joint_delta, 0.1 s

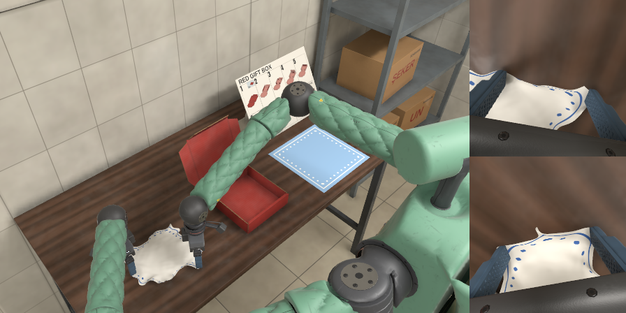R joints 96 -2 -110 95 -86 69 -139, 615 282 13, 0 0 -100, -81 59 0, 101. L joints 75 66 -85 100 82 -83 -62, 753 478 13, 0 0 -100, 99 -11 0, 99. Torso joints 608. Base. Camera -82 777 1214, 53 -51 -68, -70 -72 0

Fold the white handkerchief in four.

R499500498501497497502499 L500501501503501500502501 T499 B500500500
